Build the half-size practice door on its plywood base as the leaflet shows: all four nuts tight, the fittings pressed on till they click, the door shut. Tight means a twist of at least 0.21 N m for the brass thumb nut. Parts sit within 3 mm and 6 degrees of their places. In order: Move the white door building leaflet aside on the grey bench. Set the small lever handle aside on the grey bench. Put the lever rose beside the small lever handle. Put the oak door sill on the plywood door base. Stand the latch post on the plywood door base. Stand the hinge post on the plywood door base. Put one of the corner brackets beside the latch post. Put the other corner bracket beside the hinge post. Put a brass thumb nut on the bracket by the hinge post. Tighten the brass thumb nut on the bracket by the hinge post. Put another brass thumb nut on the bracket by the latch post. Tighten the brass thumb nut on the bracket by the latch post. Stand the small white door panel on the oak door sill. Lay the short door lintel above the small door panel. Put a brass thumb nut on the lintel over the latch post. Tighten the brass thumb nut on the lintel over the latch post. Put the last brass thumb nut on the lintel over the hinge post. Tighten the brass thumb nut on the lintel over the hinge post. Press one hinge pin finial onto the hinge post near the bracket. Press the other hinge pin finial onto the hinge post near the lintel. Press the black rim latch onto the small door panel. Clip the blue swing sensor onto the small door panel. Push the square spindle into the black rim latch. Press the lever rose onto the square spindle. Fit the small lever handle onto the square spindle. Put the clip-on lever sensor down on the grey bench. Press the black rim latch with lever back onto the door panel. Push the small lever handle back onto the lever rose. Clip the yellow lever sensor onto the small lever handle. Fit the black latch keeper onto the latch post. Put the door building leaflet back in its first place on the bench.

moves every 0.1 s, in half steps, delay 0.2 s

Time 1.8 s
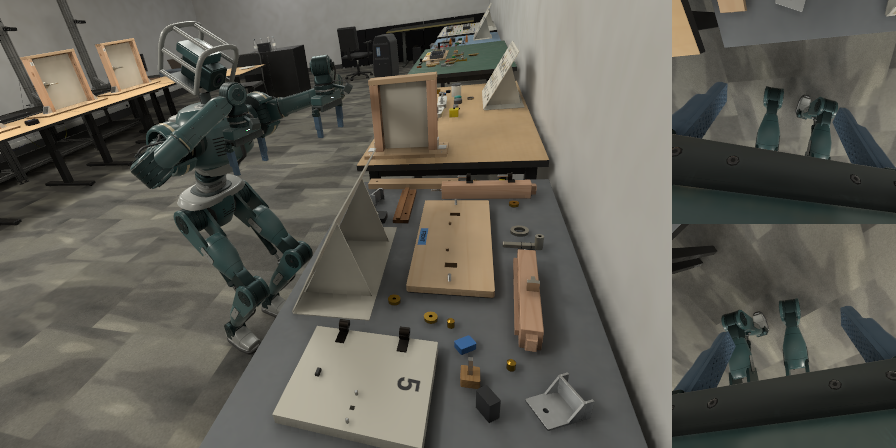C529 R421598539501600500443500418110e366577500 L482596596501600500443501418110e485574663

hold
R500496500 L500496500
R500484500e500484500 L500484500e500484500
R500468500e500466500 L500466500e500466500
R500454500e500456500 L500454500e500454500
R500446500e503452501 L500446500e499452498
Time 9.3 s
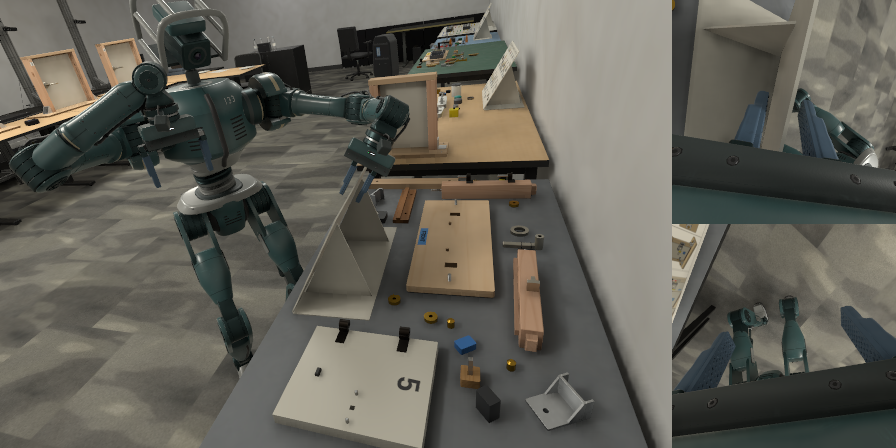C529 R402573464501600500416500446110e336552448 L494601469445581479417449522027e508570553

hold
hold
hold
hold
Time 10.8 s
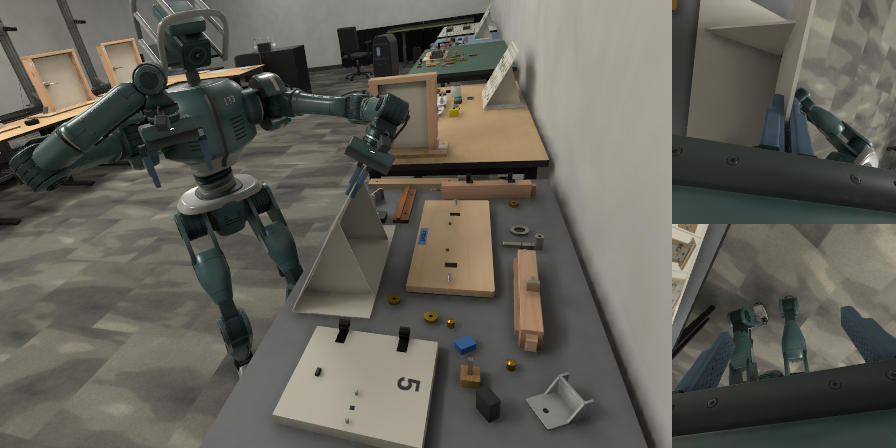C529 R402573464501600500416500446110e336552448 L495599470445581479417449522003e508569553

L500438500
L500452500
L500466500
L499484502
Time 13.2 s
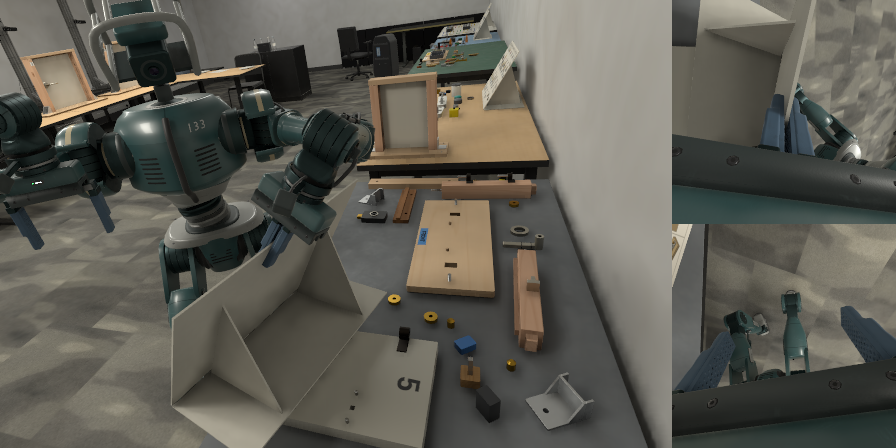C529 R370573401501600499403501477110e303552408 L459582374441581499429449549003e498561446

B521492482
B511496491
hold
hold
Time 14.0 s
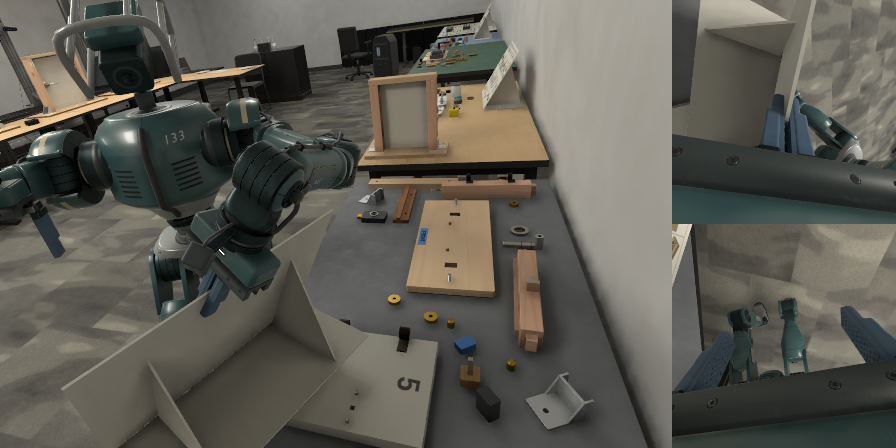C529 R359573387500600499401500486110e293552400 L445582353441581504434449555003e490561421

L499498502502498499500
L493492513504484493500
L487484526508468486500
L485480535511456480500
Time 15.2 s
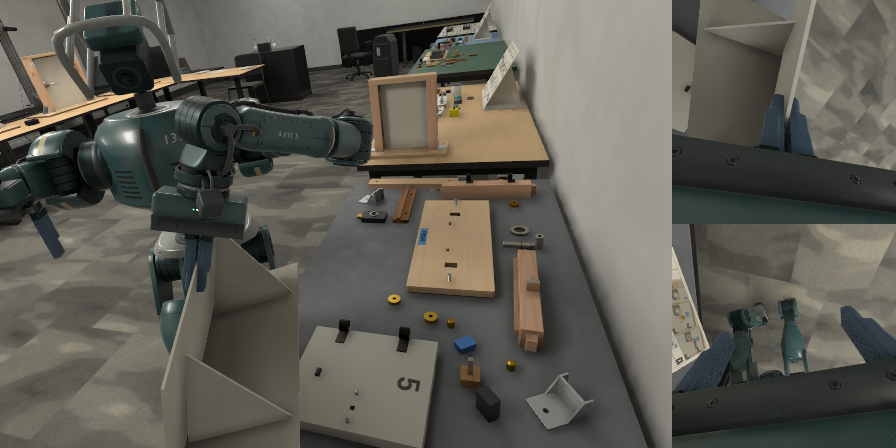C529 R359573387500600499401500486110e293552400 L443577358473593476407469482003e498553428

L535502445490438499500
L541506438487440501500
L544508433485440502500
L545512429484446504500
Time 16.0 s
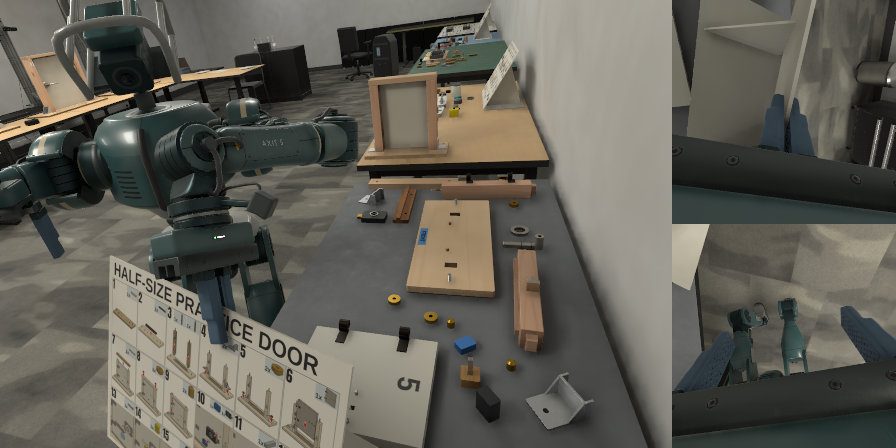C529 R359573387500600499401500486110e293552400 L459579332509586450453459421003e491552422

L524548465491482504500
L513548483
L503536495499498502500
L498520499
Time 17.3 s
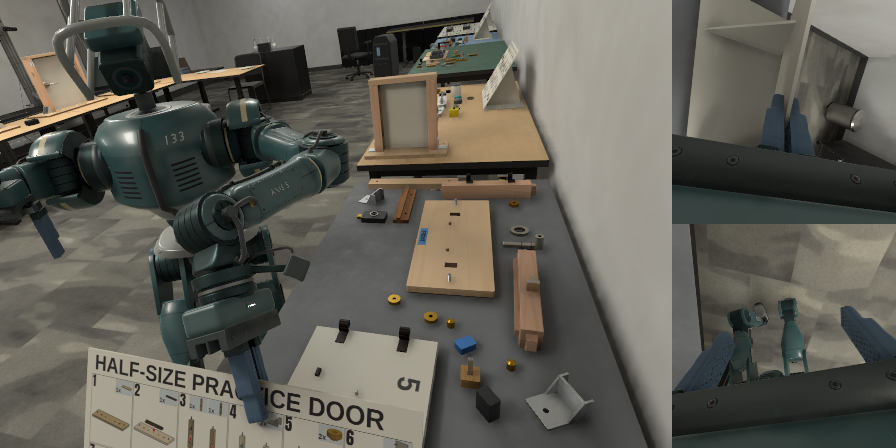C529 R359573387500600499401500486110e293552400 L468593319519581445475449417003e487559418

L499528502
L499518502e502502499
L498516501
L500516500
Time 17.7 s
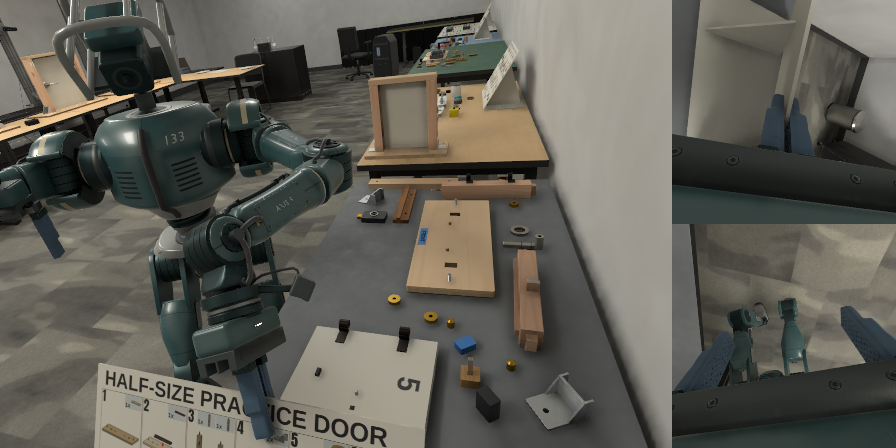C529 R359573387500600499401500486110e293552400 L469600319519581444475449418003e488562419

L502516499
hold
L502516501
hold
L502518501501498504540
L502518499501498504540
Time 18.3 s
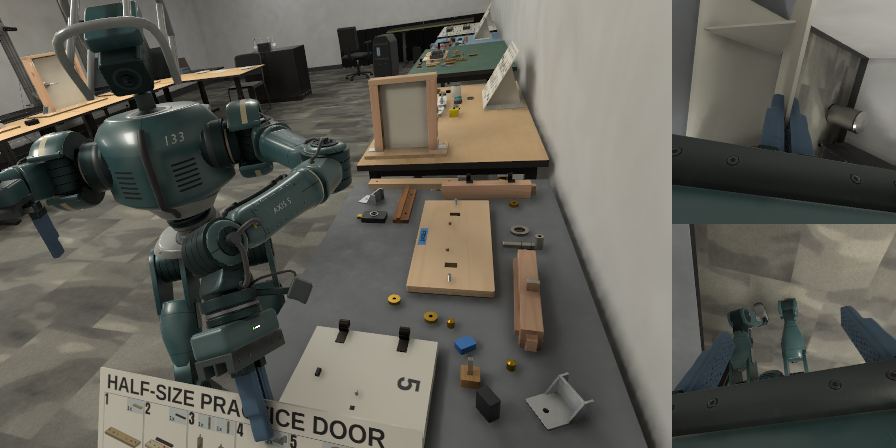C529 R359573387501600499401500486110e293552400 L468601320520580444474449418003e487562419

L502514499499500504538
hold
hold
hold
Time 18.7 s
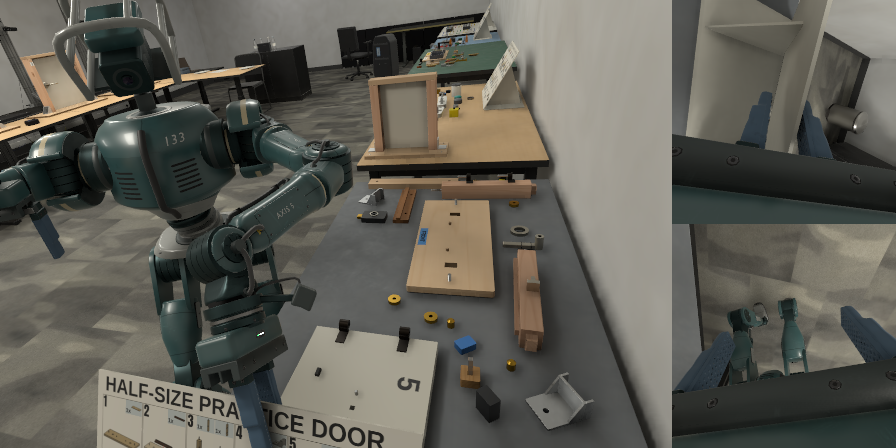C529 R359573387500600499401500486110e293552400 L469603319519581444476449418030e488563419

hold
hold
L499498502
L497486510
L493470519
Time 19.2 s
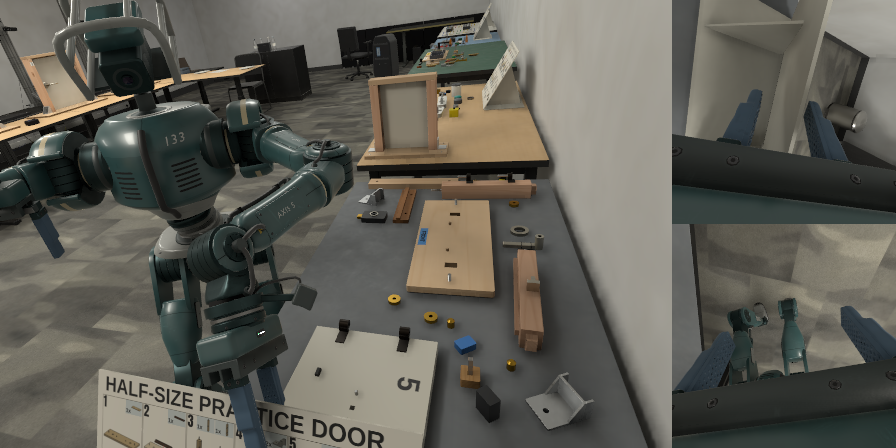C529 R359573387500600499401500486110e293552400 L468603319519580444476448418045e488563419

L489452532
L487436542
L487418542
L487402534e506448508
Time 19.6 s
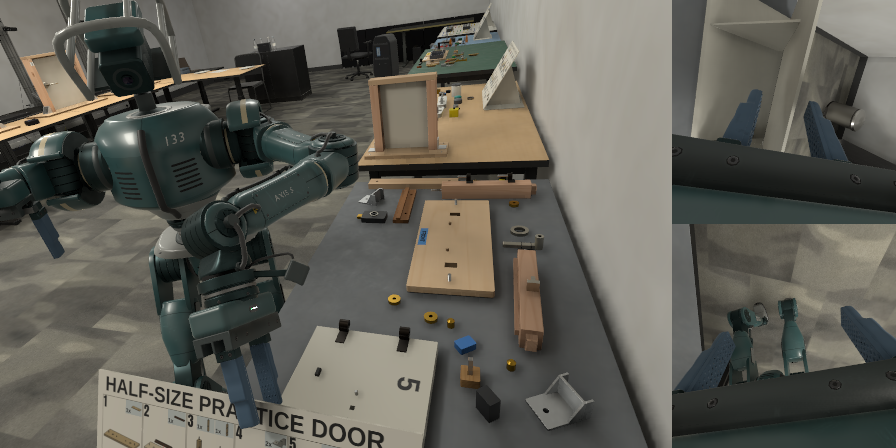C529 R359573387500600499401500486110e293552400 L467596325519580443476448418045e491561421

L493396519
L498394506
L500406500
L500418500
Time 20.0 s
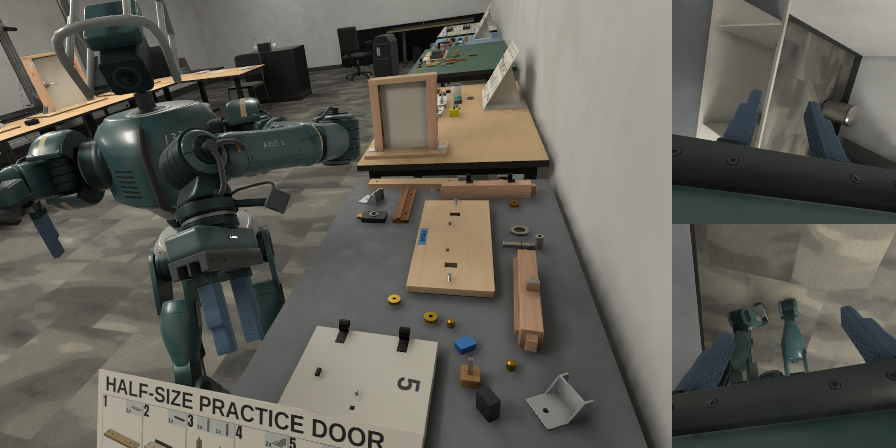C529 R359573387501600499401500486110e293552400 L465575331519580443476448418045e493551423

L498438499501500498500
L501458498
L501480498
hold
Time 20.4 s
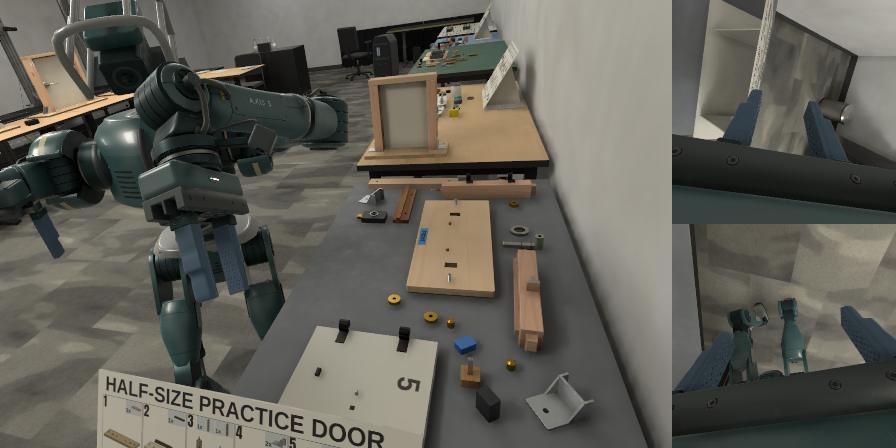C529 R359573387500600499401500486110e293552400 L464559331519581444476449418045e489543422

hold
hold
R500510500e500510500 L500510500e501504502
R500524500e500524500 L500526500e501520502
R500540500e500538500 L500540500e502536501
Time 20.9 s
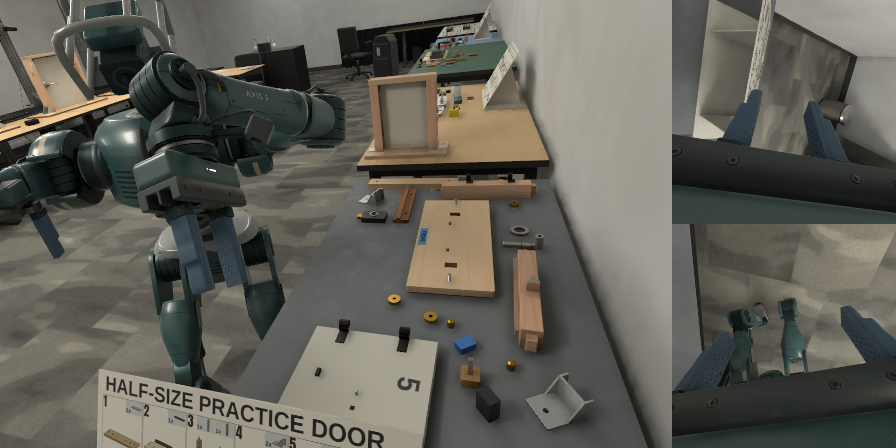C529 R359573387501600499401500486110e293552400 L465557331519580444476449418045e488542422

R500550500e498544501 L500550500e504544501
R500548500e498544501 L500548500e502544501
R500546500e500544500 L500546500e500544500
R500542500e500544500 L500542500e500544500
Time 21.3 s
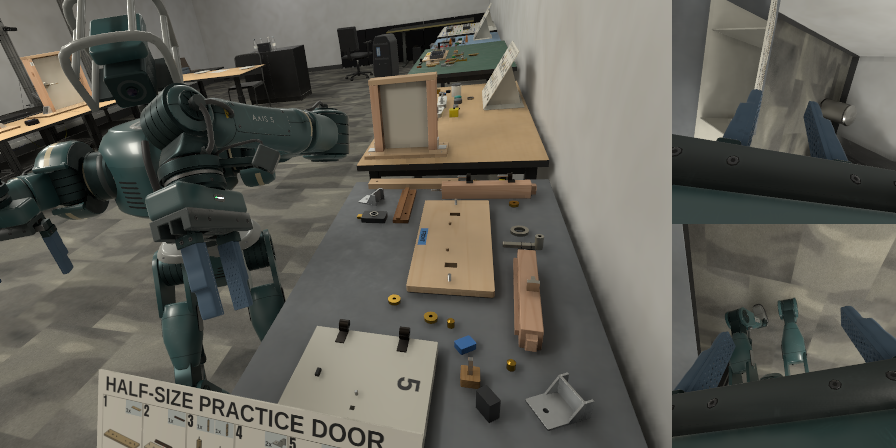C529 R359582387500600499401500486110e292559400 L464566331519580444476449418045e488549422

R500540500e500542500 L500540500e500542500
R500532500e502536501 L500532500e498536499
R500518500e502524499 L500518500e496524499
hold
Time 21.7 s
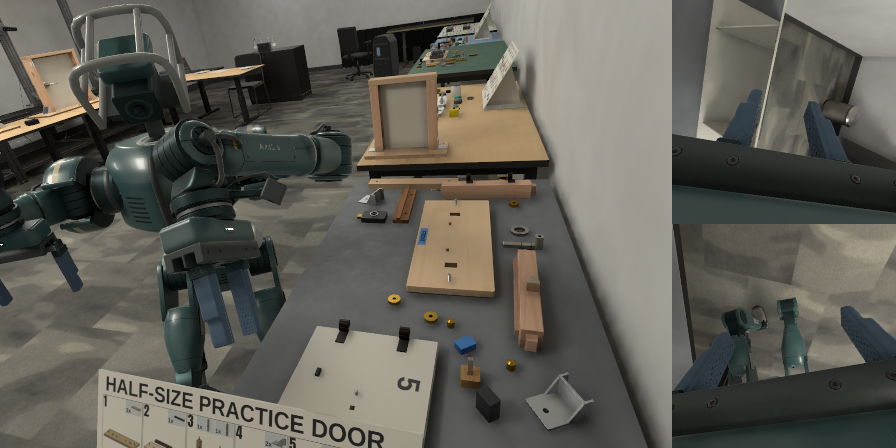C529 R359591387501600499401500486110e292569400 L464576331519580444476449418045e488558422

hold
hold
hold
hold
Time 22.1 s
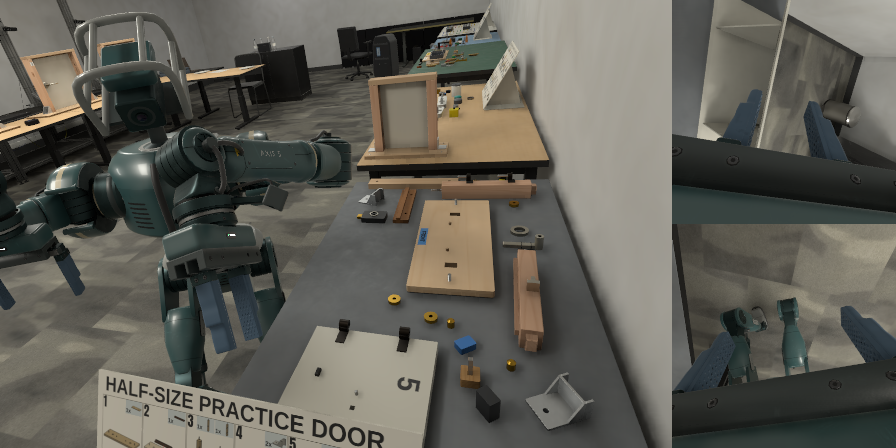C529 R359593387501600499401500486110e293572400 L464577331519580444476449418045e488561422

B499502504
B496506514
B493511527
B489516539
B486521549
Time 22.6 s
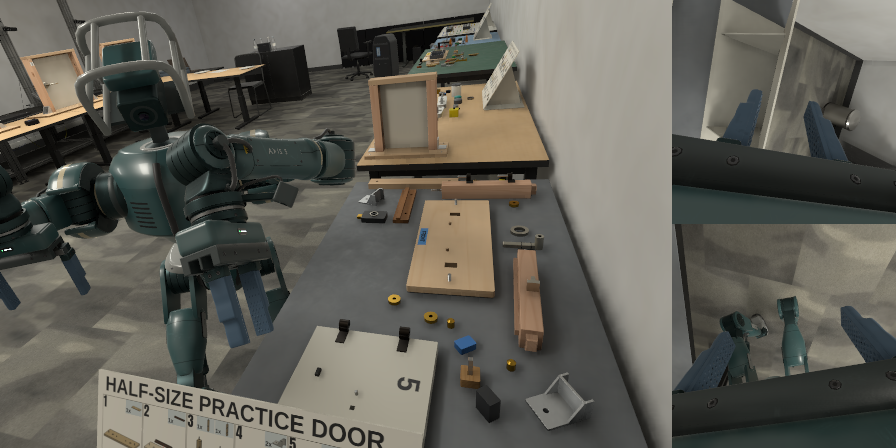C529 R363593387501600499401501483110e295572399 L470577334521580445478449417045e490561424

B484525559
B482528567
L502500501 B480529572
B479531576
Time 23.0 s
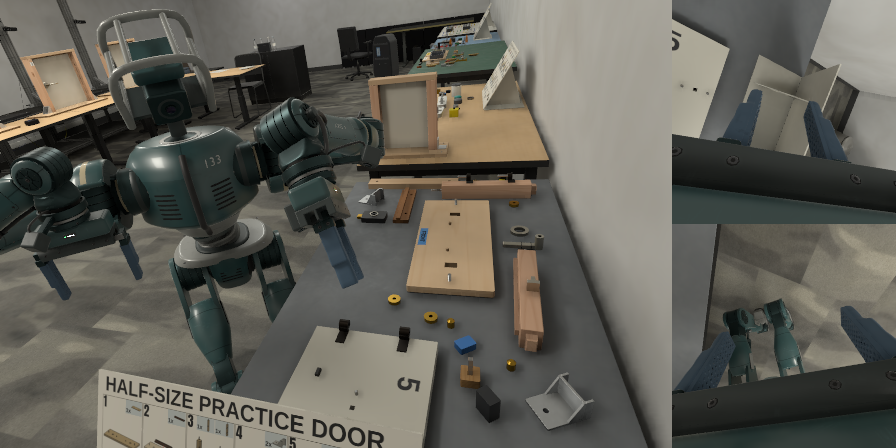C529 R387593393501600499405500468110e316572394 L501577357529580448491449415045e505561447

B478531577
B479531577
B480530573
B481528568
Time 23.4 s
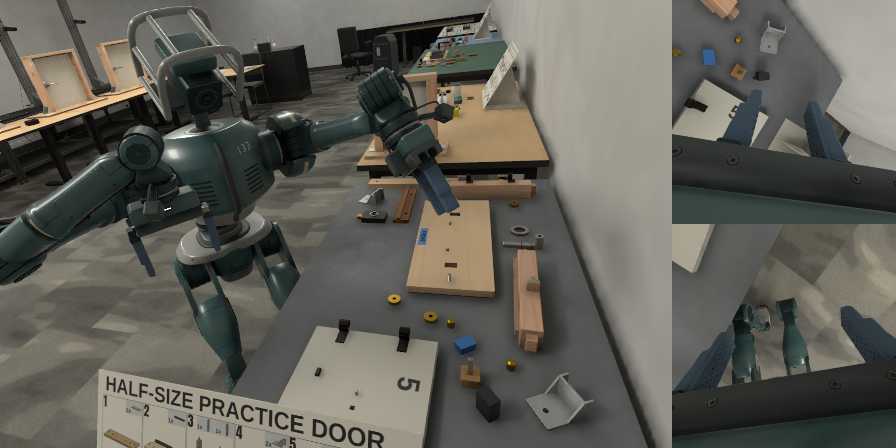C529 R420593407501600500415500447110e350572392 L540577398540580456511449415045e523561486

B483525561
B486521553
B489517542
B492513531
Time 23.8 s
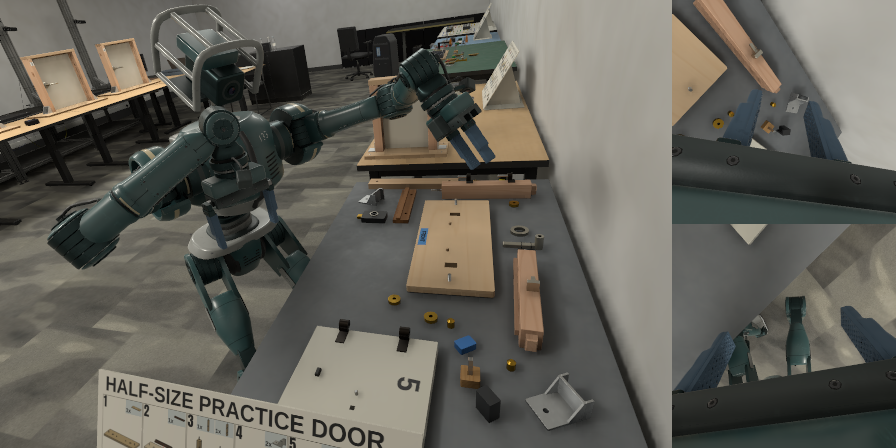C529 R446592426501600500427500431110e381572397 L564577440548580465527448419045e530561524

B495508518
hold
hold
hold
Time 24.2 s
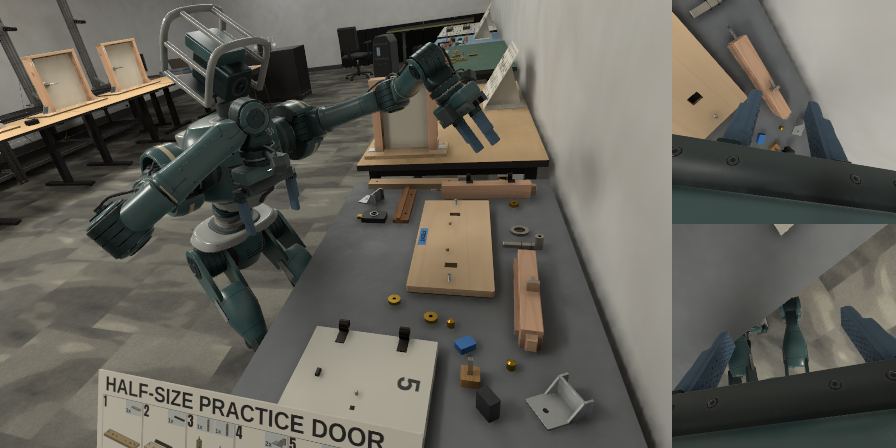C529 R455592434501600499433500426110e395572402 L572577459551580469534448421045e531561543

hold
hold
hold
L507512507504504499495
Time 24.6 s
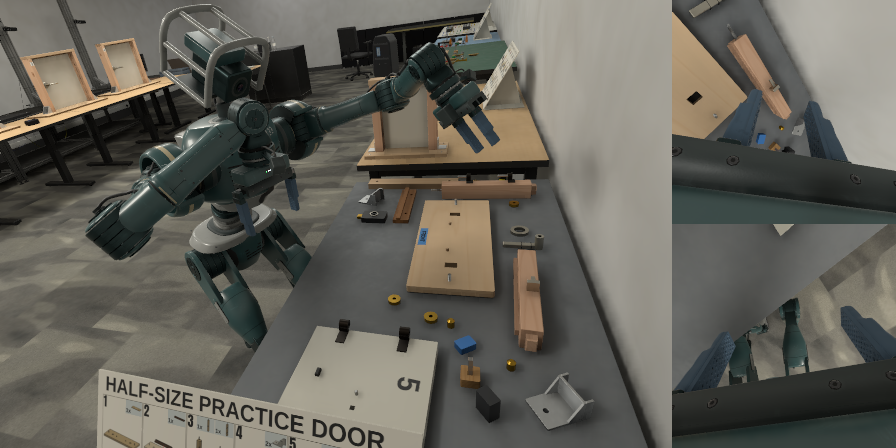C529 R454593434501600500433500426110e395572402 L572577458551580469534449421045e531561543

L517528517509510499500
L528548529514516500500
L534560537519520499500
L539576541522524499500
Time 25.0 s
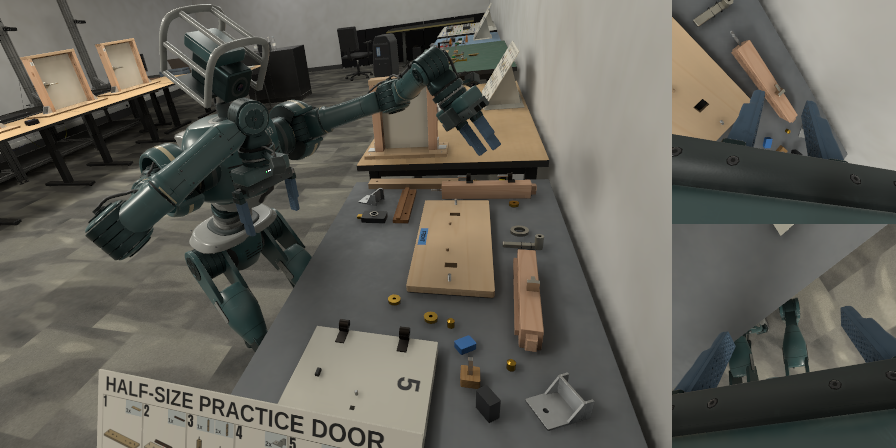C529 R454593434501600500433500426110e395572402 L574581460550582470529452417040e532563544

L539588541524528500500
L538594542526530501500e509532526
L535596539526530501500e507530517
L529600533524530500500e504534516
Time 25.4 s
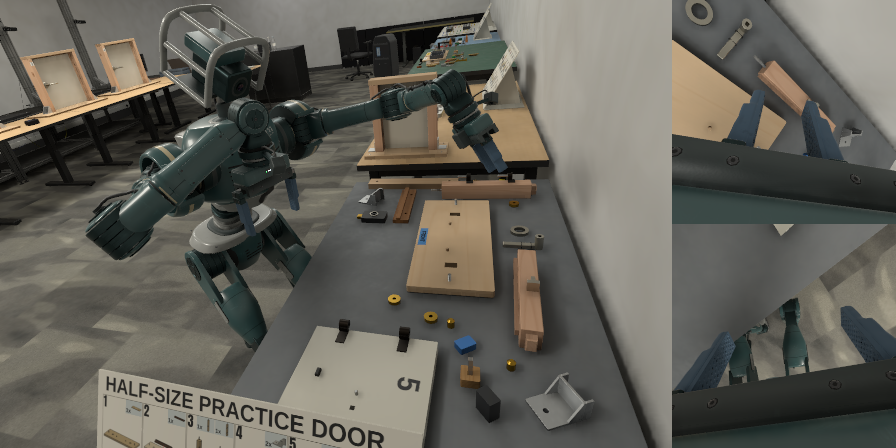C529 R454593434501600500433500426110e395572402 L582598469545586476512467406040e535570550

L527602530523530501500e505536506
L525602529522530504500e502536499
L524600527522530504500
L520590525520528503500
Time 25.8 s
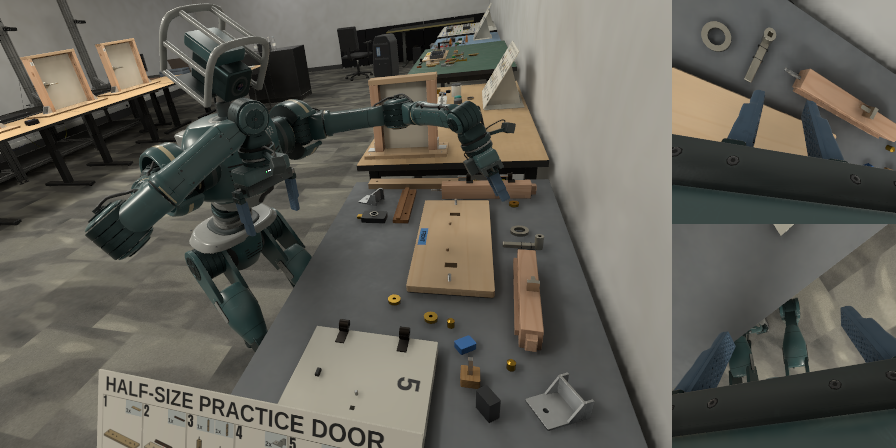C529 R454592434501600500433500426110e395571402 L589619476539591482491485402040e536577553

L517574520516526501500
L512556516511518502500
L507538510508512501500
L503518505
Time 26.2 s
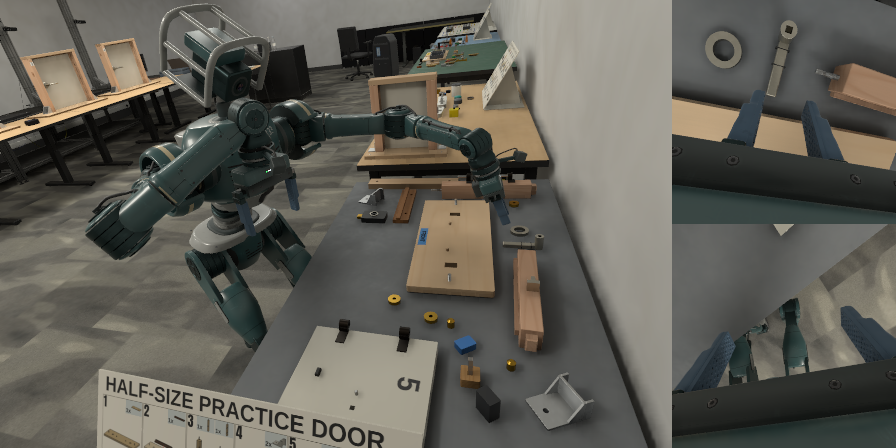C529 R454593434501600500433500426110e395571402 L593638481534593488471498404040e536584552

hold
L501500502
hold
hold
hold
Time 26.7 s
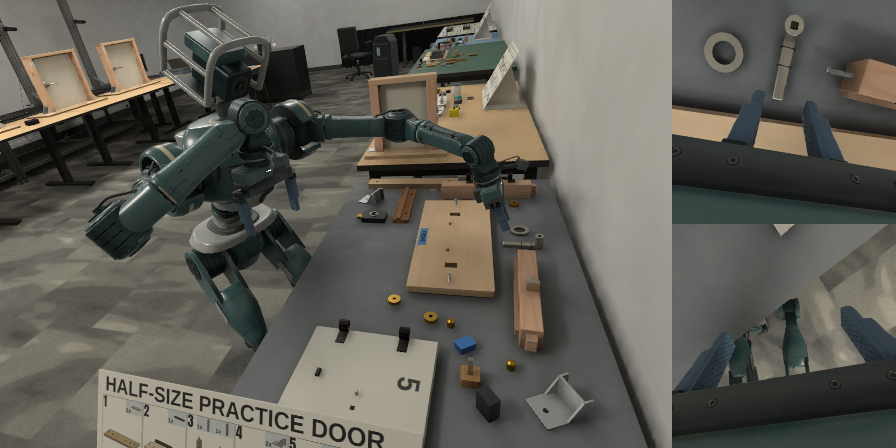C529 R454593434501600500433500426110e395571402 L594641482533594489468500405040e535586551

L500498497
hold
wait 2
L503512500
L504526502
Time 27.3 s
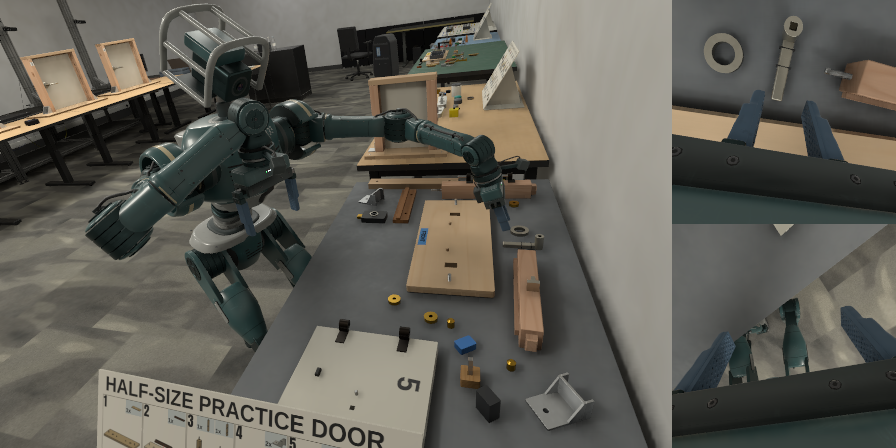C529 R454593434501600500433500426110e395571402 L594641482533594489468500405040e535586551

L507540503
L510546503
L508548501
L507544500
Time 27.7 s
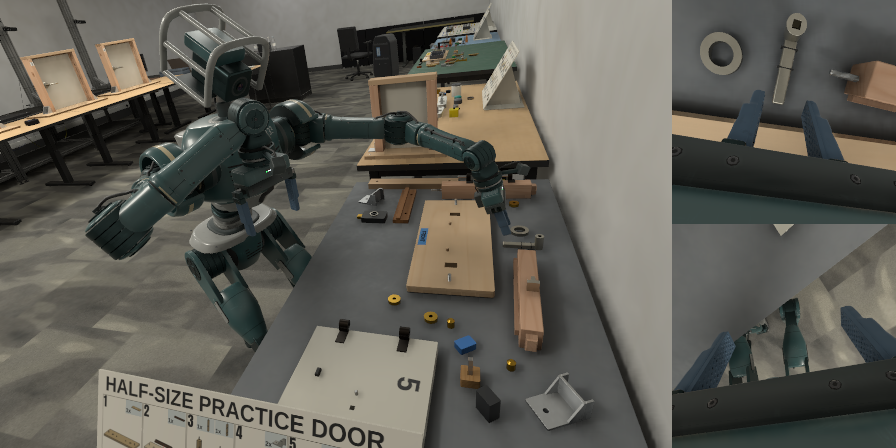C529 R454593434501600500433500426110e395571402 L595646483533594489468500405040e535589550

L506536498498500501500
L504528499
L503514500
hold
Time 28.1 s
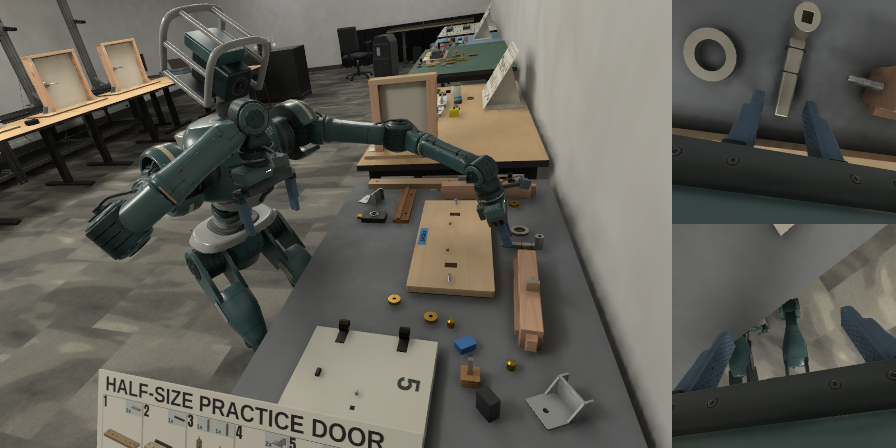C529 R454593434501600500433500426110e395571402 L596655483532594489468500405040e534593548

hold
L500500500500500500460
hold
hold
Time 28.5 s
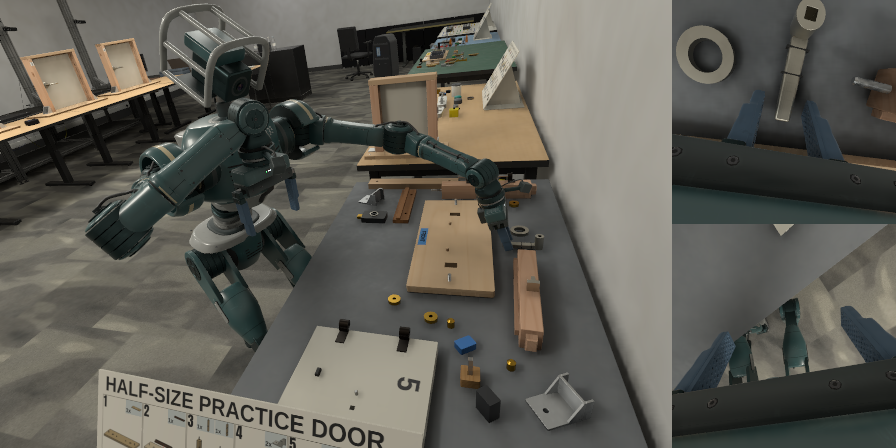C529 R454593434501600500433500426110e395571402 L597657483532594489468499405040e533594547

hold
hold
hold
hold
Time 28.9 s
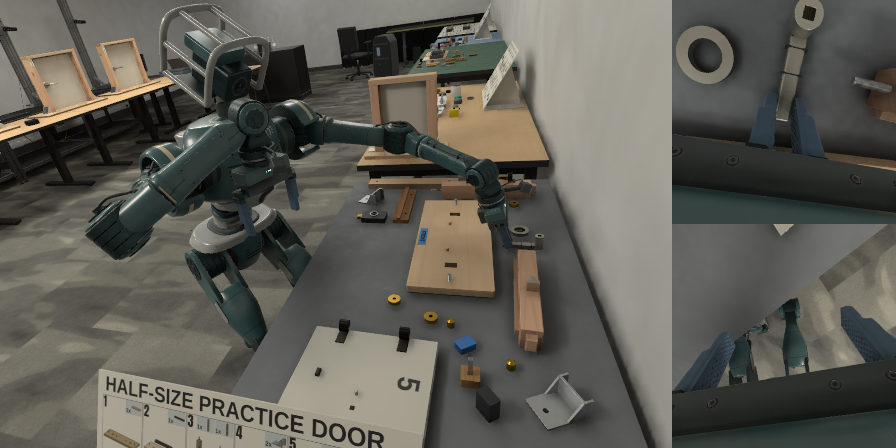C529 R454593434501600500433500426110e395571402 L597657483532594489468499405015e533594547

hold
L500484500e504484502
L500466500
L500446500
L500440500
L502446499
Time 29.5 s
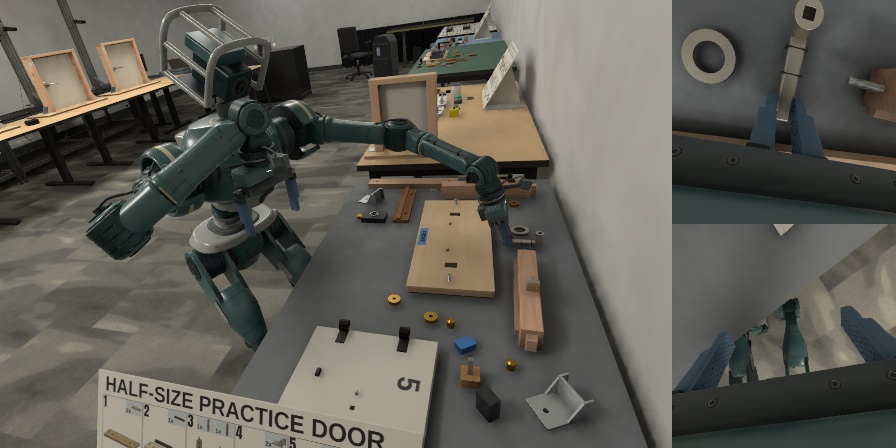C529 R454593434501600500433500426110e395572402 L597654483532594489468500405015e534591548

L500462500
L500480500
hold
hold
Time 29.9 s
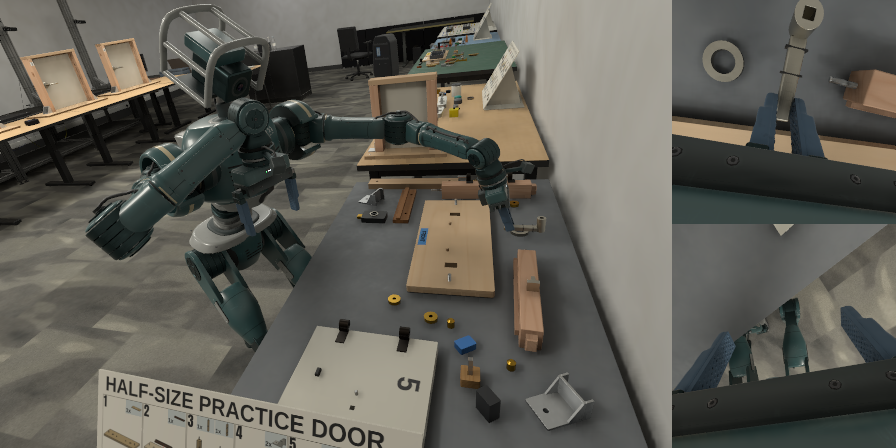C529 R454593434501600500433500426110e395572402 L596643482532594489468499405015e535587549

hold
L483492497502508499500
L462482495503516500500
L439472490505526504500
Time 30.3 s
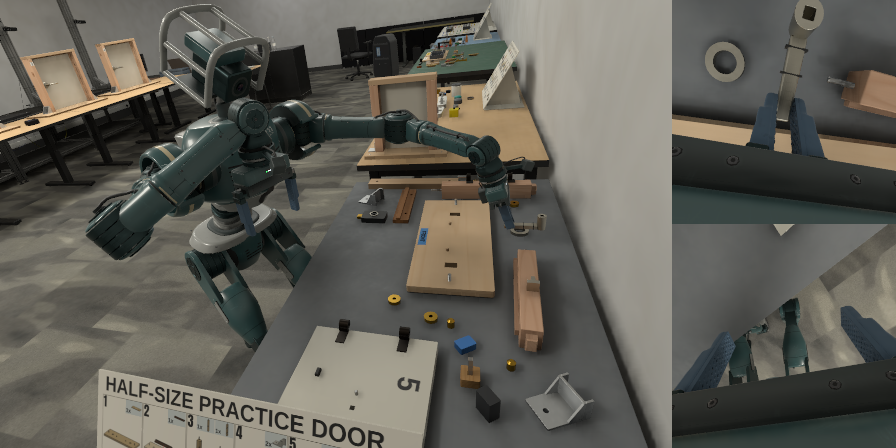C529 R454593434501600500433500426110e395572402 L596642482532594489467500406015e535587549

L419468487505534506500
L401468485505540506500e504482534
L391472485505546506500e503480532
L382480484503548505500
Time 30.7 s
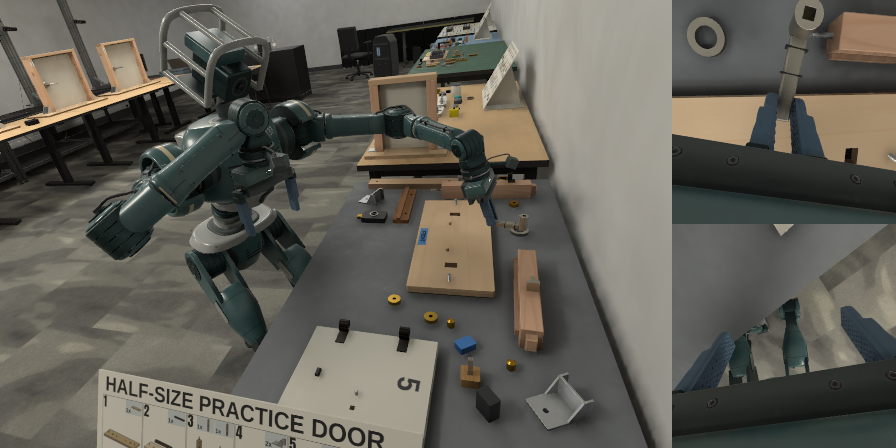C529 R454593434501600500433500426110e395572402 L582636480527595485448501415015e536585555

L381486482503548505500
L381492482502548506500
L381498482501548504500
L380502483500548503500
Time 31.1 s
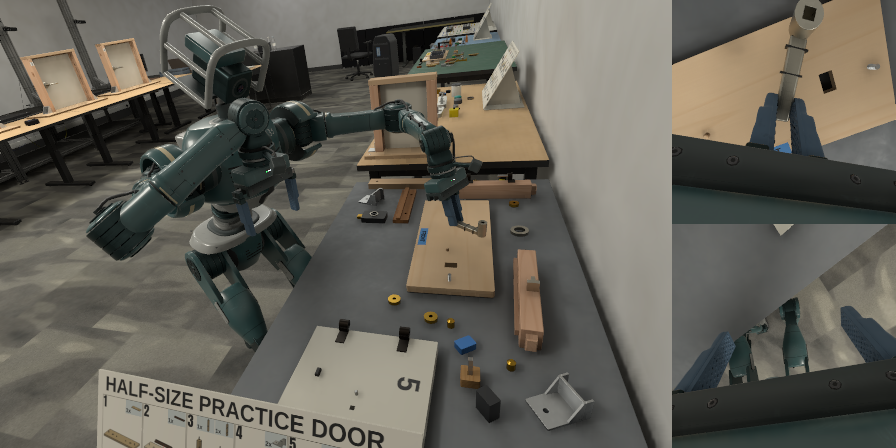C529 R454593434501600500433500426110e395572402 L557632476518596480422502438015e536582561

L378502481498548504500
L380500480497546502500e500502486
L381500482497546502500e499498478
L381508482496548501500e499506474
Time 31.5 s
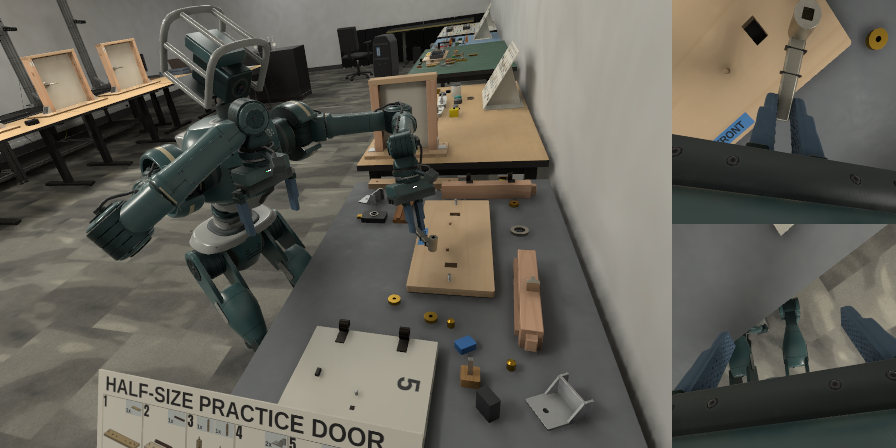C529 R454593434501600500433500426110e395572402 L531633472507597475405499469015e536583561

L384520482493548500500e497512468
L387530483491546501500
L393540485493544500500
L416548489493536500500
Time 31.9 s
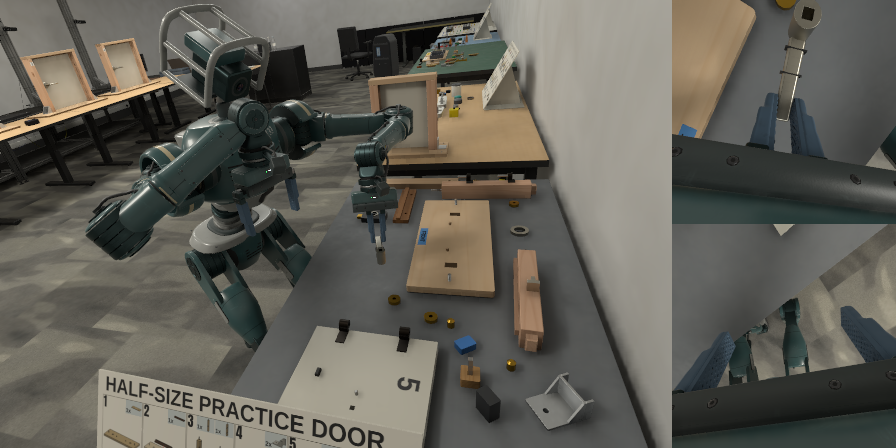C529 R454593434501600500433500426110e395572402 L506636468498595470400499504015e536584555

L441554493494526499500
L469548495496514501500
L488536497
L500520500
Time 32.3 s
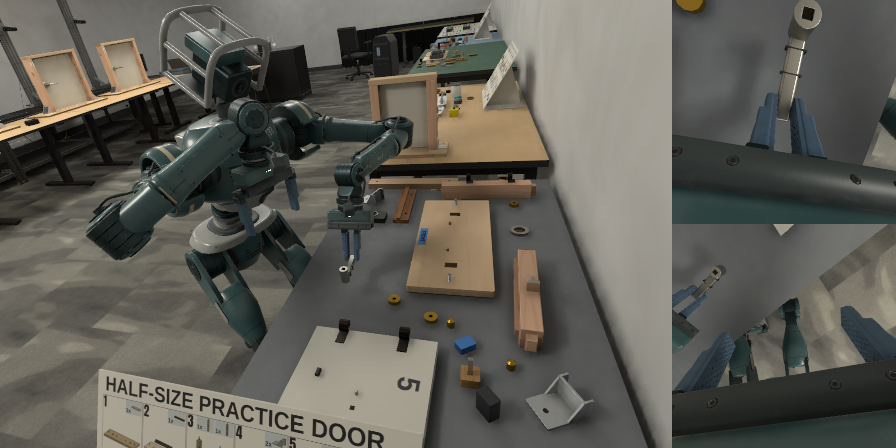C529 R454593434501600500433500426110e395572402 L490646466491594468404500528015e534591548

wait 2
L500498500
L500500500
L500512500
L498524501
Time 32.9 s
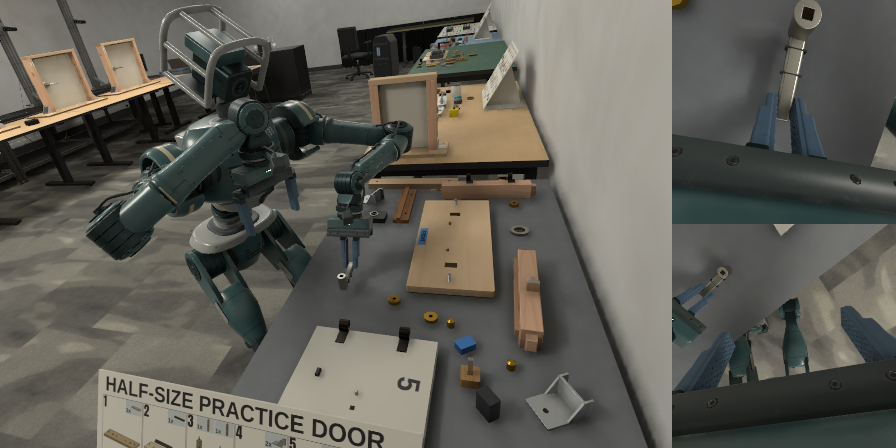C529 R454593434501600500433500426110e395572402 L489650466490594467404500529015e534594547

L498528501
L500526500
L500522500
L500516500
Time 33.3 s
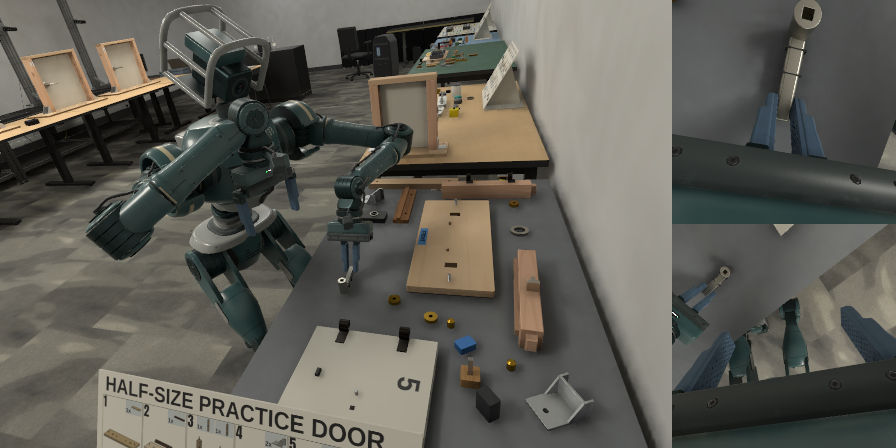C529 R454593434501600500433500426110e395572402 L489654466490594467404500529015e533596547

L500510503
hold
hold
hold
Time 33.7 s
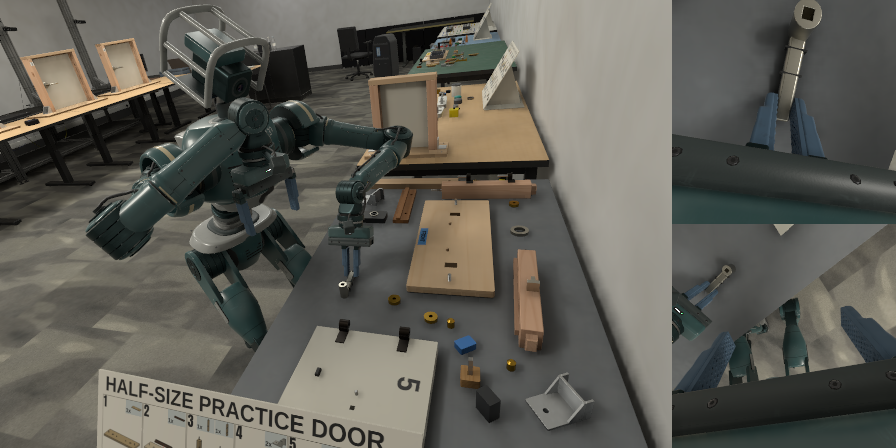C529 R454593434501600500433500426110e395572402 L489657466490593465404500529015e533598548

L500506503504500499516
hold
L500504500
hold
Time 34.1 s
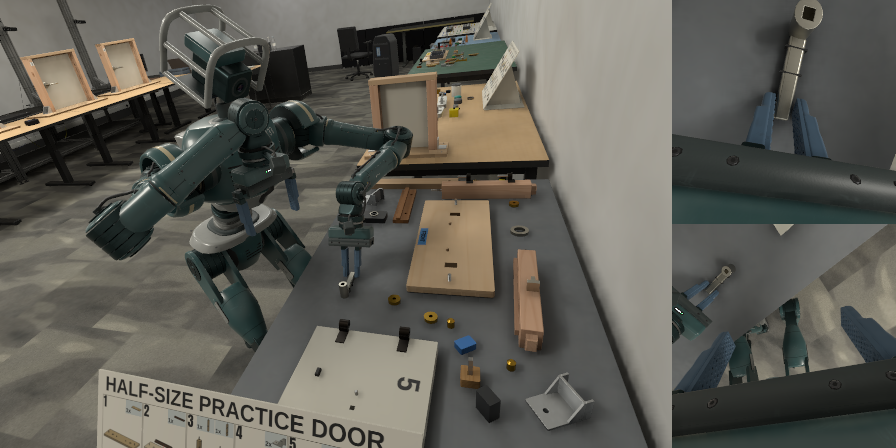C529 R454593434501600500433500426110e395572402 L489658466490594466404500529024e533598548

hold
hold
L502482503
L503460508
L509438509e509460509
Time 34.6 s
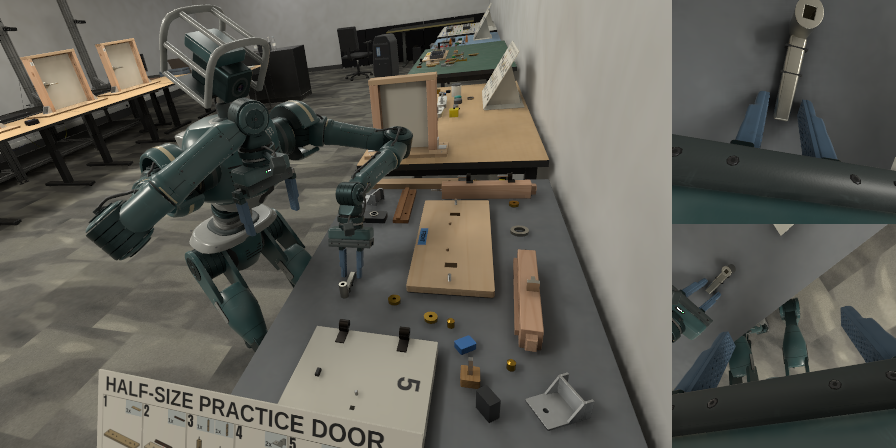C529 R454593434501600500433500426110e395572402 L489658466490594467404500529031e533598548

L521426505500502497500
L549426497499514488500
L579434487498524477500
L600444482499530471500
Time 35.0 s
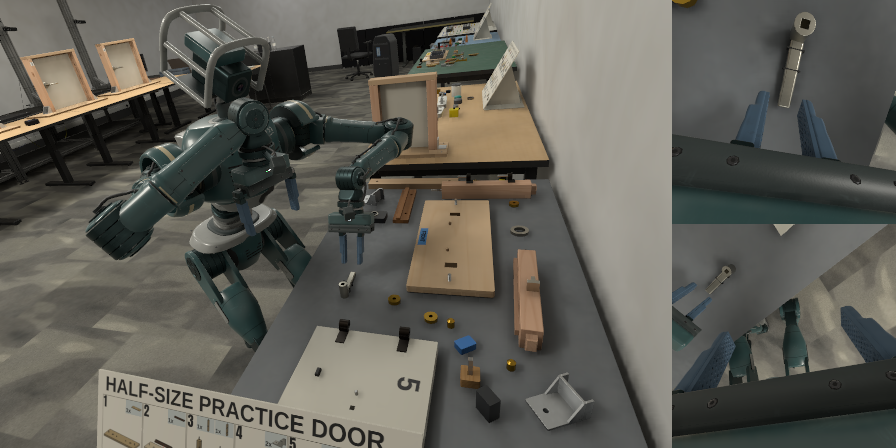C529 R454593434501600500433500426110e395572402 L491646467491594467404501529031e535591550

L609454483501532470500
L614464487502532469500
L617472492505532469532
L619480501508532470500
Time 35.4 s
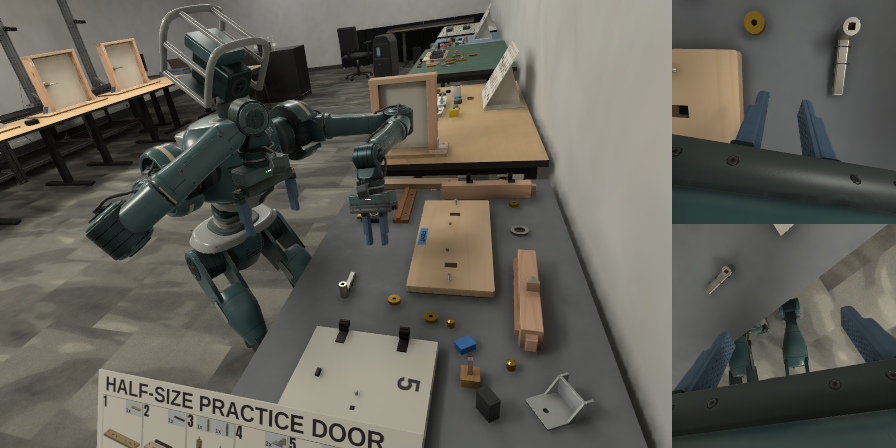C529 R454593434501600500433500426110e395572402 L511633464502595468414518548031e536582553

L619486508508532470538e501480512
L619492515509532469500e501482512
L618494521512532469500
L617502529516532471500
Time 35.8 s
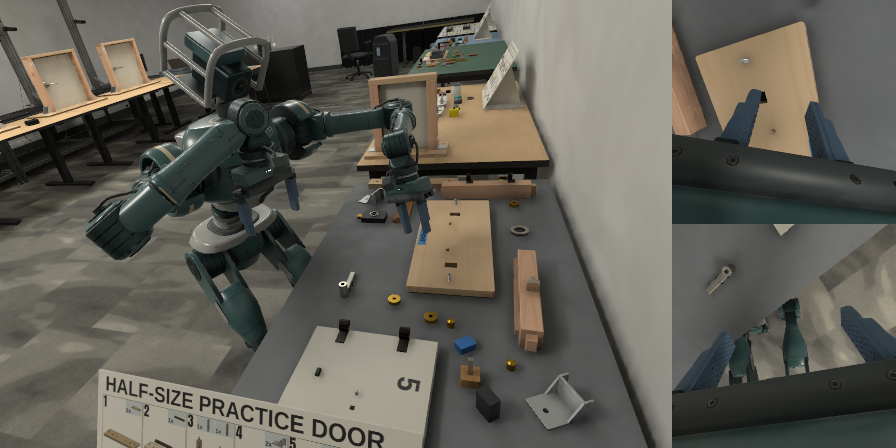C529 R454593434501600500433500426110e395571402 L537628465515594471434532568051e536578555

L616504535517532473500
L614508542520532473500
L610512547521530475500
L606518552523528476500e499496513
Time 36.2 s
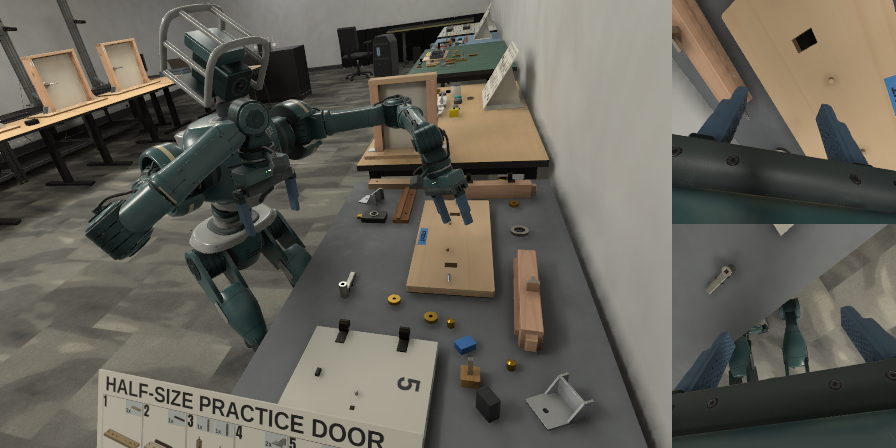C529 R454593434501600500433500426110e395571402 L562628471528593476459534585072e536577558

L602524557525528477500
L596528562526528479500
L591534565526526481500
L582536562524524485500
